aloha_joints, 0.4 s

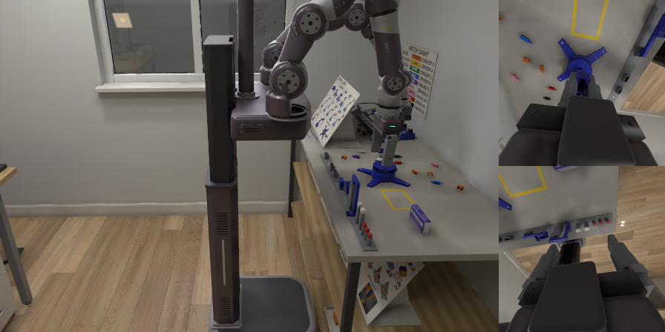R joints 8 18 22 124 0 16 -8, 344 -230 257, 0 0 -100, 0 -100 0, 94. L joints -13 42 28 76 4 33 -81, 499 82 192, 0 -4 -100, -100 0 0, 21. Torso joints 860. Base. Camera -69 -1304 725, 1 91 -42, 100 -2 -1
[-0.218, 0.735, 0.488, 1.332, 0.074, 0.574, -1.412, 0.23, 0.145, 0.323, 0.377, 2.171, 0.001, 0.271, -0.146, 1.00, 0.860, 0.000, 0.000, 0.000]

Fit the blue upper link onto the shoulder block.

[-0.217, 0.735, 0.488, 1.331, 0.077, 0.574, -1.415, 0.34, 0.145, 0.323, 0.377, 2.171, 0.001, 0.271, -0.147, 1.00, 0.860, 0.000, 0.000, 0.000]
